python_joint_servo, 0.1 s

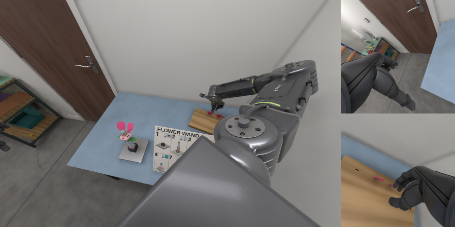R joints 64 97 -106 98 53 -61 106, 257 -617 148, -17 13 -98, 3 -99 -14, 22, tips 13 22 104, 20 56 105, 5 57 105, -8 34 55, -18 33 50. L joints 114 49 -110 105 73 -64 61, 575 196 425, 0 0 -100, -100 0 0, 81, tips 13 10 103, 18 -89 104, 3 -90 105, -11 -90 102, -24 -88 86. Torso joints 837. Base. Head -44 51. Camera 107 -54 741, 44 -44 -78, -70 -72 0
right.servo_j([1.109, 1.700, -1.855, 1.708, 0.924, -1.056, 1.858])
right.gripper.move(0.022)
right.move_thumb(0.013, 0.022, 0.104)
right.move_index(0.020, 0.056, 0.105)
right.move_middle(0.005, 0.057, 0.105)
right.move_ring(-0.008, 0.034, 0.055)
right.move_little(-0.018, 0.033, 0.050)
left.servo_j([1.997, 0.853, -1.918, 1.829, 1.275, -1.124, 1.070])
left.gripper.move(0.081)
left.move_thumb(0.013, 0.010, 0.103)
left.move_index(0.018, -0.089, 0.104)
left.move_middle(0.003, -0.090, 0.105)
left.move_ring(-0.011, -0.090, 0.102)
left.move_little(-0.024, -0.088, 0.086)
torso.move(0.837)
base.move(0.000, 0.000, 0.000)
head.move(-0.774, 0.897)

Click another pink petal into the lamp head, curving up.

right.servo_j([1.012, 1.570, -1.926, 1.635, 0.594, -1.155, 1.978])
right.move_middle(0.005, 0.056, 0.105)
right.move_ring(-0.009, 0.034, 0.055)
right.move_little(-0.018, 0.033, 0.049)
